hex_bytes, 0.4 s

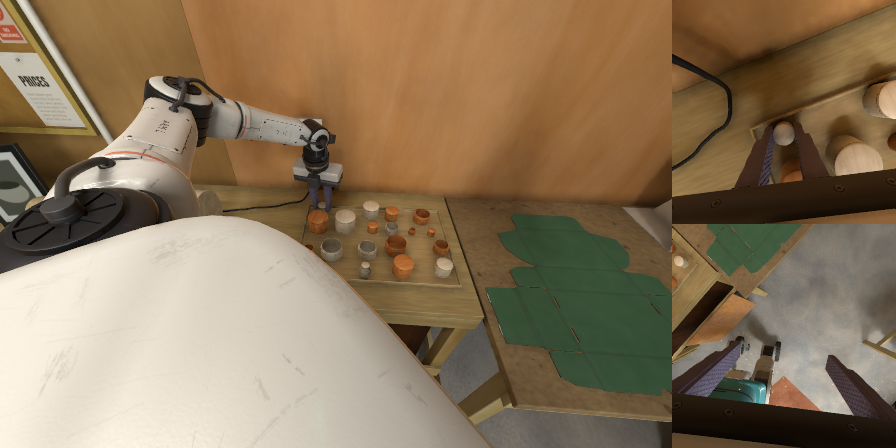R 380 83 -79, 0 100 0, 55 0 -84, 128. L -43 546 649, 5 98 17, 96 0 -29, 29. Base. Head 57 44. Camera 1360, 0 69 72, 100 0 0

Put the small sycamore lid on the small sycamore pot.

80080080080080080000081E8116D7800800800DAA800800800800800
